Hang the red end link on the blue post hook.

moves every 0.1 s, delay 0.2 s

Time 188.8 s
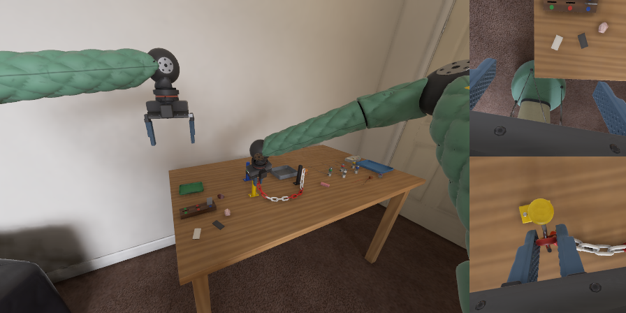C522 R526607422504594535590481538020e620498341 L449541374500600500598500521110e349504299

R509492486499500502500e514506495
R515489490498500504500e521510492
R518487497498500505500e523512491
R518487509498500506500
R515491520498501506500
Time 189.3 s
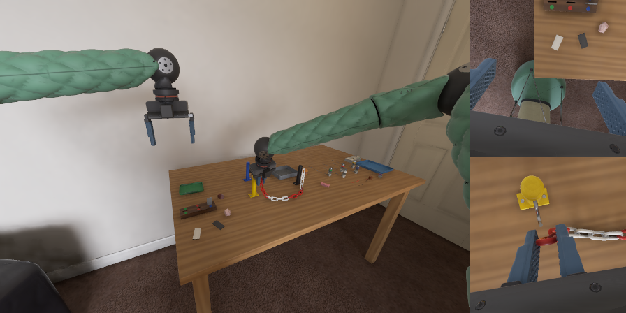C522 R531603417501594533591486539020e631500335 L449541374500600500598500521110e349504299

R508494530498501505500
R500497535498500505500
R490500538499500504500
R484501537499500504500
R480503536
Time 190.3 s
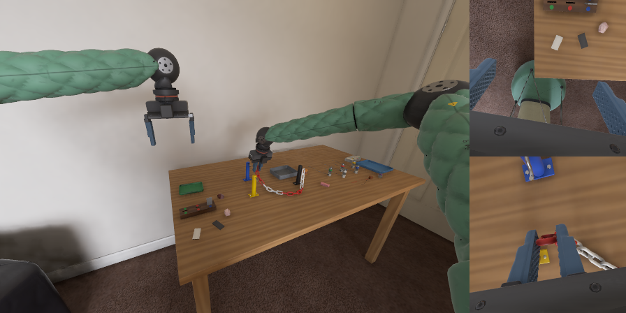C522 R526603449488595528592500539020e617509349 L449541374500600500598500521110e349504299

R495498505
hold
hold
hold
hold
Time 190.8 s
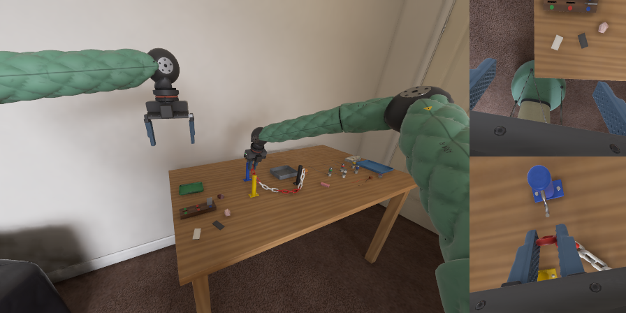C522 R522604454488595529592500539020e614511352 L449541374500600500598500521110e349504299

R499501502
R499502506
R498503509
R498502511
R497501510
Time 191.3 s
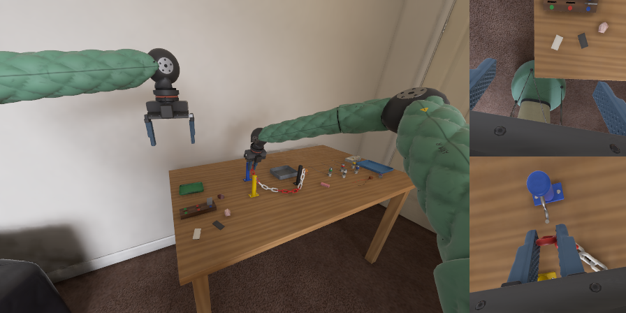C522 R522606457488595528592500539020e612512353 L449541374500600500598500521110e349504299

R496500509
R496502507
R497504504
R498506501
R499505500
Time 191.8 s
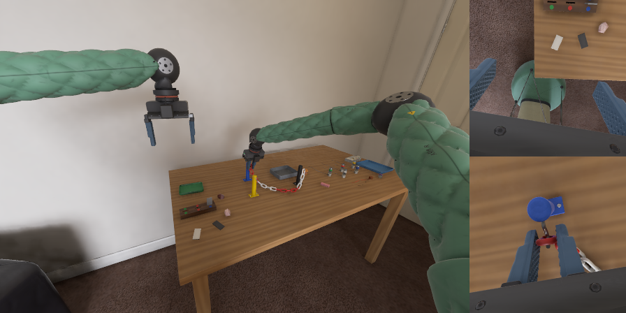C522 R520607461488595528592500539020e609514355 L449541374500600500598500521110e349504299

R500503499
hold
hold
hold
R500499498500501500522
hold
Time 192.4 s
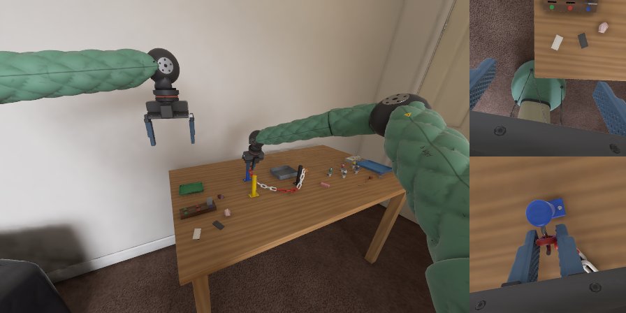C522 R520609462488595529592500539020e608515356 L449541374500600500598500521110e349504299

hold
R499498499
hold
hold
R500495498
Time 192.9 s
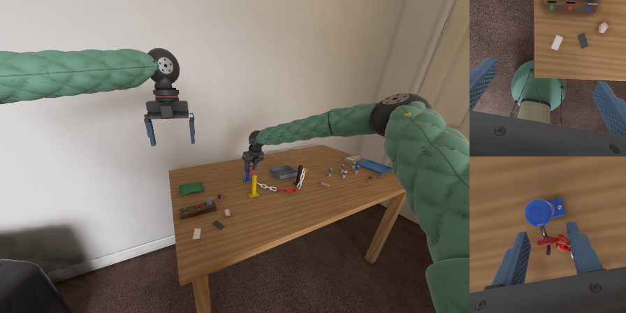C522 R520610462488595529593500538042e608515356 L449541374500600500598500521110e349504299

R501491497
R502483495500500500506
R502474492
R502465490500500500507
R503458489
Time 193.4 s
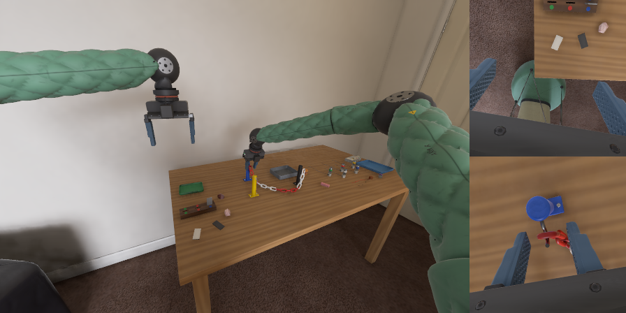C522 R521604460488595529593500538048e610512354 L449541374500600500598500521110e349504298

R503457490
R503460492
R501469494
R500478496
R500487497
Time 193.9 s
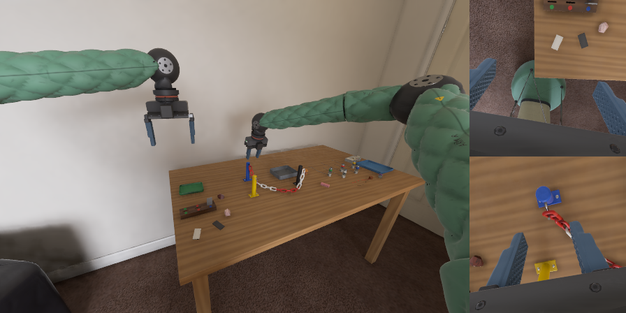C522 R523585456488595529593500538049e614504349 L449541374500600500598500521110e349504299

hold
hold
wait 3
R498498498
hold
hold
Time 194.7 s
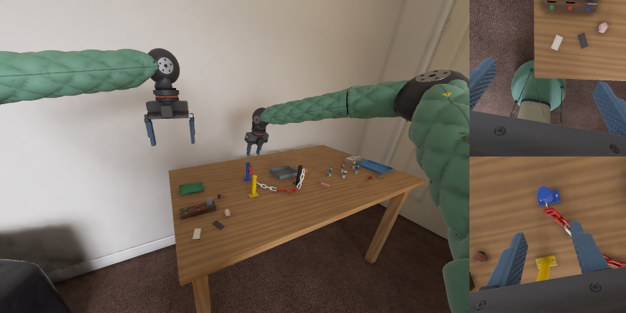C522 R523582456488595528593500538049e614503348 L449541374500600500598500521110e349504299

hold
hold
hold
hold
hold
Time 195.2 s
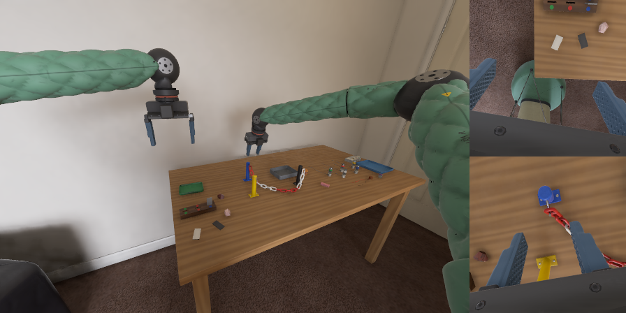C522 R522582456488595528593500538049e614503348 L449541374500600500598500521110e349504299

hold
hold
hold
hold
hold
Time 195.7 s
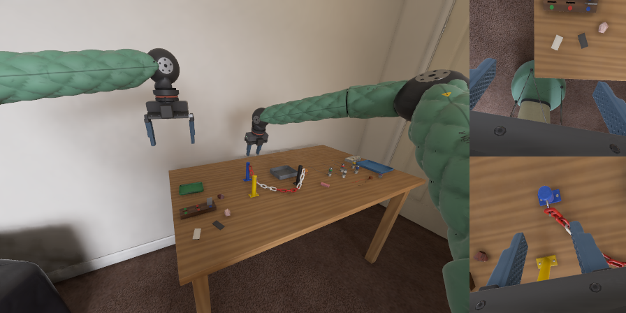C522 R522582456488595528593500538049e614503348 L449541374500600500598500521110e349504299

done
